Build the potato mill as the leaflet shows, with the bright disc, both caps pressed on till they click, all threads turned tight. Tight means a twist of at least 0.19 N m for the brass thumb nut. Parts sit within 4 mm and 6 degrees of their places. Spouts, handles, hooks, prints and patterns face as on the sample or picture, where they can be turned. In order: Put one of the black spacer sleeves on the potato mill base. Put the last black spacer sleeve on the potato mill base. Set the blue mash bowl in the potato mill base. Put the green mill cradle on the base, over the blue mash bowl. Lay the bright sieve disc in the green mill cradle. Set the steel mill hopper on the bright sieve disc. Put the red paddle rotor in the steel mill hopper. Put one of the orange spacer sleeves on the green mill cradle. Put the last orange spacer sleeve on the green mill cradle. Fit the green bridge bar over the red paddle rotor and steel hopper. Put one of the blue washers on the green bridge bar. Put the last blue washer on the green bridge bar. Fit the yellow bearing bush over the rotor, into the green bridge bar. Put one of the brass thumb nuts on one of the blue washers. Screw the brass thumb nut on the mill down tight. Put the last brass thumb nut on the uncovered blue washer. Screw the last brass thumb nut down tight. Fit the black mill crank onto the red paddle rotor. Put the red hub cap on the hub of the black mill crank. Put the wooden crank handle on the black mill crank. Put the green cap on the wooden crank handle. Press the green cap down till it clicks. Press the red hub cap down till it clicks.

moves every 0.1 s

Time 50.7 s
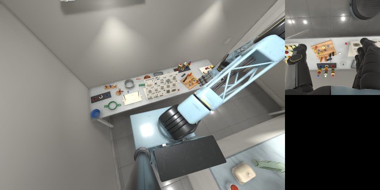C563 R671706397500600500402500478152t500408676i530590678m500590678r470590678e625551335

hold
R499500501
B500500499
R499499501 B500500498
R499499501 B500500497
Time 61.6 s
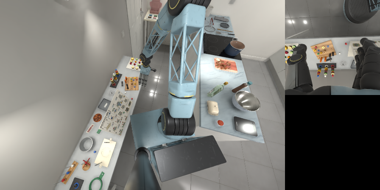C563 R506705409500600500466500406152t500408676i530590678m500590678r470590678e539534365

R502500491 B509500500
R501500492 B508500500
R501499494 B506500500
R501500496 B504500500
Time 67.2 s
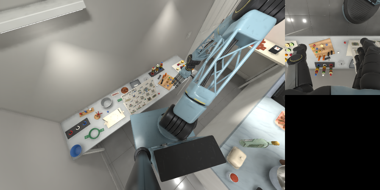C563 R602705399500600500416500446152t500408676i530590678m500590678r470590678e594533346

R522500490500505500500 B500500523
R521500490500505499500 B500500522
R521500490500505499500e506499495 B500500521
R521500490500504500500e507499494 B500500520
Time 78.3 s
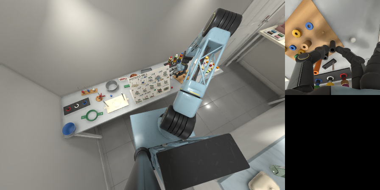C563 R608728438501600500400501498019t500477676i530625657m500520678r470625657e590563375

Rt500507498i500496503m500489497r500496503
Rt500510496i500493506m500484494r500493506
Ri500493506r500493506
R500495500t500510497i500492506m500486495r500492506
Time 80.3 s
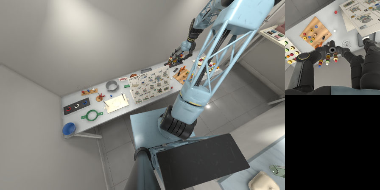C563 R590660429501600501400501508015t500479675i530597676m500518678r470597676e571520341

R447500474499502501500
R447501474499502500500
R446501473500502500500
R446501474500503500500
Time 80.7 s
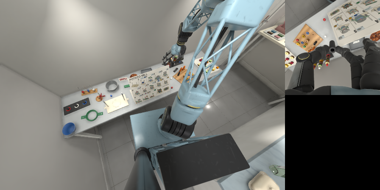C563 R569660419501600501401501511015t500479675i530597676m500518678r470597676e561513335

R447501474
R447501474499502501500
R446501474499502501500
R446501474499503501500
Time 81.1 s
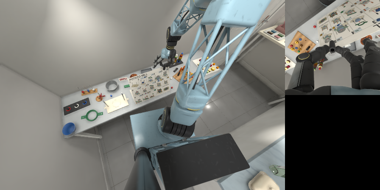C563 R547661409501600501401501514015t500479675i530597676m500518678r470597676e551509329

R447501474
R447500474500502500500
R447500474500502500500
R446501474500503501500
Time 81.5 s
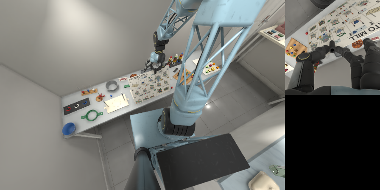C563 R526661398501600501402501518015t500479675i530597676m500518678r470597676e543506323

R447501474
R447501474499502501500
R447501474499502500500
R446501474500502500500
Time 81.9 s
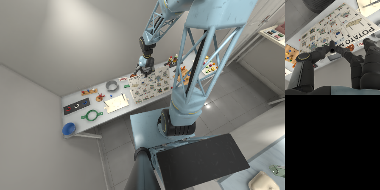C563 R507662389501600501402501521015t500479675i530597676m500518678r470597676e535505319

R447501474500502500500
R447501474500502501500
R447501475499502501500
R447501475499502501500
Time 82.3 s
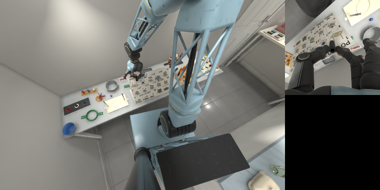C563 R485662379501600501403501523015t500479675i530597676m500518678r470597676e527505317

R446501474500503501500
R446501473500503501500
R447501473
R447501475500502500500
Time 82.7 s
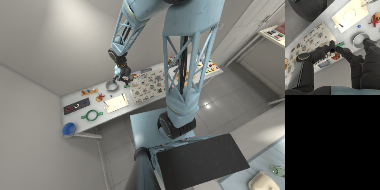C563 R463663368501600501404500527015t500479675i530597676m500518678r470597676e519506317

R447501475500502500500
R447501474500502500500
R447501474499502501500
R447501474499502501500
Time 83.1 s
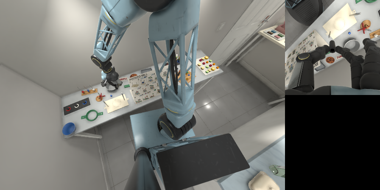C563 R439663357501600500405501530015t500479675i530597676m500518678r470597676e508509318

R447501474500502501500
R446502474500502501500
R447503474500503501500
R451508476
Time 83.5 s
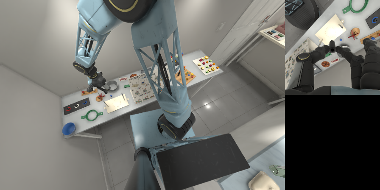C563 R418664346501600500406501534015t500479675i530597676m500518678r470597676e496513318

R457517479500502501500
R468524484
R482527492500501500500
R494521497500501501500
